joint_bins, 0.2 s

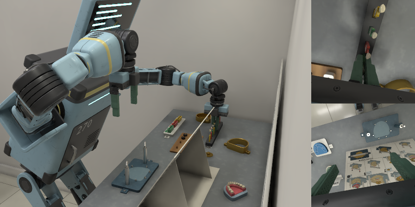R joints 152 37 -85 116 -51 100 -96, 340 -135 334, 0 0 -100, 0 100 0, 110. L joints 96 65 -72 88 -98 91 113, 515 459 41, 0 1 -100, 100 2 0, 5. Torso joints 423. Base. Camera 795 -964 693, -36 86 -35, 92 39 0

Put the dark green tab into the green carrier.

128 128 128 128 128 128 128 255 129 129 129 129 129 130 128 1 128 128 128 128
